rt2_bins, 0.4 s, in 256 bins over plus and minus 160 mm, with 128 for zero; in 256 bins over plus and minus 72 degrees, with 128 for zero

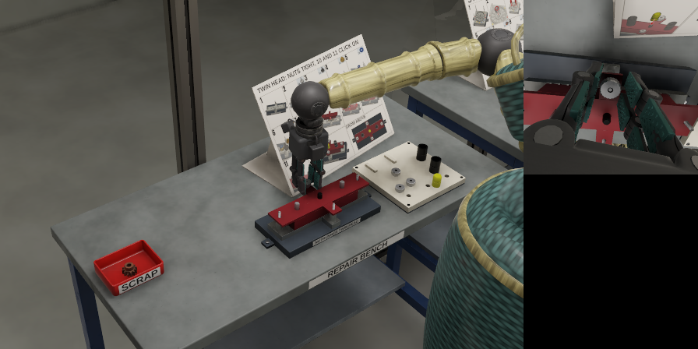R 674 -101 91, 0 -1 -100, -30 -95 1, 31. Base. Camera -318 967 1211, 59 -54 -60, -68 -73 0

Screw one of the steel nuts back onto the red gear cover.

0 128 128 128 128 129 196 184 128 128 128
